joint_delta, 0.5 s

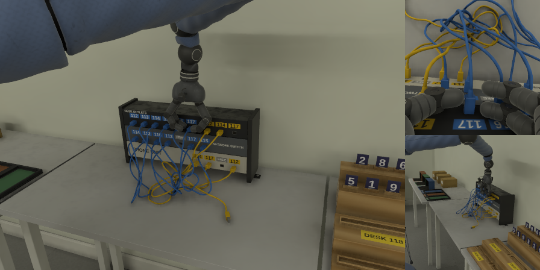R joints 107 43 -120 97 -66 13 56, 804 -297 187, 0 9 -100, 4 100 9, 21, tips 0 -23 159, 15 21 160, -15 21 160. Torso joints 718. Base. Camera -197 -680 624, 87 29 -39, 30 -95 -4

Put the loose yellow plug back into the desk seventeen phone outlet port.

R547561509616471486589505t500497499i500504500m500502500 B500500500
